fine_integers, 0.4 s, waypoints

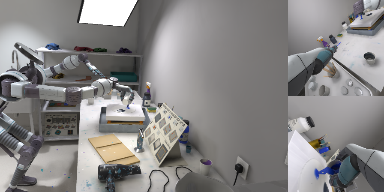R 983 -115 996, 12 -75 -65, 82 -30 49, 53, tips 22 20 154, 29 93 154, 5 93 155. L 598 536 1031, 1 0 -100, -97 25 -1, 35, tips 73 -128 92, 38 -177 119, 6 -190 126. Base. Camera 938 -1931 1560, 10 96 -27, 99 -8 8
98334,-11523,99643,20170,11311,-3688,5252,2175,1979,15356,2936,9286,15434,547,9255,15480,59829,53631,103139,-19259,24753,-49,3519,7253,-12800,9182,3786,-17738,11893,603,-18981,12602,0,0,0

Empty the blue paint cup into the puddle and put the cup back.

98808,-10428,99487,17878,10843,-6015,3843,2075,2480,15256,3012,9064,15462,555,9199,15436,59766,53636,103180,-19227,24757,-22,3634,7221,-12818,9174,3777,-17770,11862,671,-18898,12564,-18,39,-3
